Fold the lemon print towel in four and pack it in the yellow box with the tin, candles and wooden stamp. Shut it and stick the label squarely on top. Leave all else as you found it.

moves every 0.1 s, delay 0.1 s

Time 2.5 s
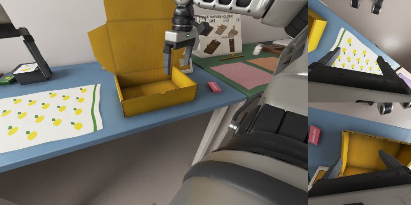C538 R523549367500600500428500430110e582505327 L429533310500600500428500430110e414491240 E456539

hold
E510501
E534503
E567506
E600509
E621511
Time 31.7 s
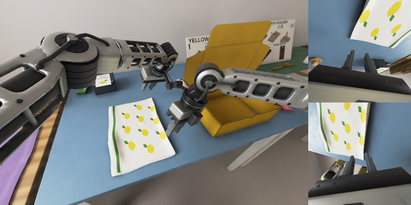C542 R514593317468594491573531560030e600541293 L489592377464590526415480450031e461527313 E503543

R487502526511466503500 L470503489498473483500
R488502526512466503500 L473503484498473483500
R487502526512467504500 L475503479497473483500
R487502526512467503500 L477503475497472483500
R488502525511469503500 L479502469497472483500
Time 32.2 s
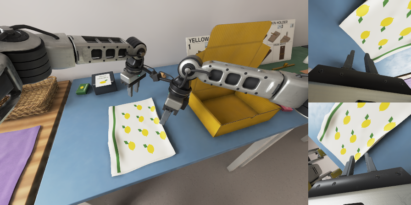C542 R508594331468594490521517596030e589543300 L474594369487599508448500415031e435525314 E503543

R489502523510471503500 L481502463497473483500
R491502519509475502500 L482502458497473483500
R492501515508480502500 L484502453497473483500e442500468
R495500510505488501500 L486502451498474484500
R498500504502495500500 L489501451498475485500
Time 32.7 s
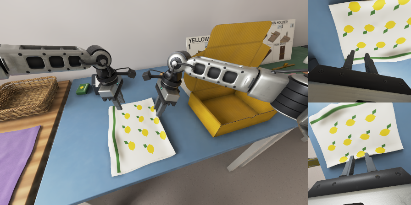C542 R502595342469595491475501597030e579543304 L465595347516599505497505400031e404525302 E503543

L491501459497480487500
L493501469498485490500
L496501482499491494500
hold
L500501499499500500500
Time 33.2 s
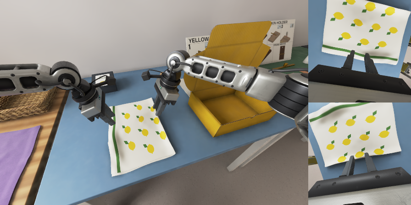C542 R502595342469595491473500596030e578543305 L461595331532594509527501404031e385528286 E503543

hold
hold
hold
R500514500500499500539 L498514498500499500540
R499527500500498500500 L497527496500498500500
R499529500 L497529496500498500500
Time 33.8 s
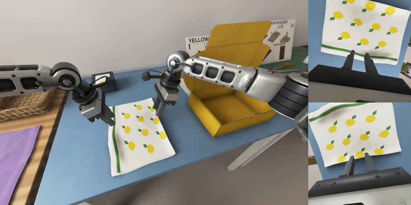C542 R502597342469595491473500596042e578544305 L460597330531595509527500404039e385529286 E503543

R499521500500499500500 L498521498
R500515500 L498516498500499500500
R500513500500499500500 L499512499
R501511500 L500511500
R501510500 L500510501e503500504
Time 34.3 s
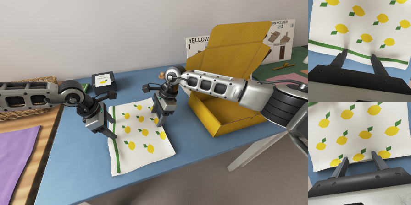C542 R502608342469595490471500596069e576550304 L459608329531595509529500404071e385533286 E503543

R501509500 L500507500
hold
hold
R501506500500500500495 L499507500499500500495
hold
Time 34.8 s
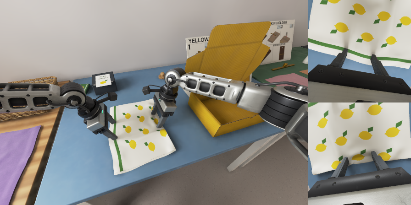C542 R502610343469595491470500596069e576551304 L459609330531594510529501404070e386533287 E503543

R501506500499500500495 L499507499499500501495
hold
R500506500500500499495 L499507499499500500495
hold
R501506499500500499495 L499507499499500501495
